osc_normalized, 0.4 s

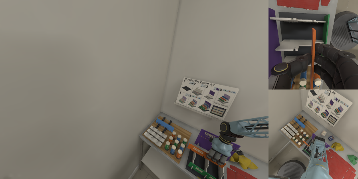R 479 -308 200, -8 5 -100, -86 51 9, 0, tips 0 -13 176, 30 9 178, 0 10 178, -30 10 178. Base. Camera 30 217 953, 88 14 -46, 16 -99 0

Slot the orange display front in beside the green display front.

[-0.152, -0.210, -0.188, 0.006, 0.009, 0.016, 1.00, 0.000, -0.007, 0.006, 0.000, 0.000, 0.000, 0.000, 0.000, 0.000, 0.000, -0.008, -0.006, 0.000, 0.000, 0.000]
